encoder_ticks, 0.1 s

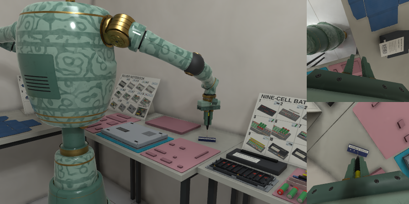R joints 50 55 -66 61 98 -80 -19, 457 -496 99, 0 0 -100, -71 70 0, 12. L joints 42 90 -71 131 90 -79 18, 264 386 199, 1 0 -100, 76 64 1, 22. Torso joints 467. Base. Camera -842 -793 506, 88 42 -22, 43 -90 1
2614,2677,1296,2740,3163,1133,1833,12,2525,3067,1238,3535,3069,1153,2256,22,467,0,0,2048

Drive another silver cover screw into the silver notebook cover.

2615,2676,1296,2740,3163,1132,1834,0,2525,3067,1238,3535,3069,1153,2256,22,467,0,0,2048
